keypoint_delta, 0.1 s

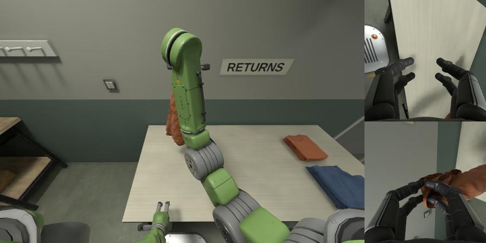R 5 211 530, 2 54 84, -1 84 -54, 0, tips 19 -8 144, 18 6 144, -18 8 144, -18 -8 145. L -90 765 137, 1 83 56, 0 -56 83, 45, tips 19 30 147, 18 -31 147, -18 -30 147, -18 31 147. Base. Head 0 43. Camera 891, 0 68 73, 100 0 0

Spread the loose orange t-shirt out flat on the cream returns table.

R500500500500500500500500500t500525483i500464473m500461471r500539471 L500500500500498504500503496t500500500i500500500m500500500r500500500 B500500500
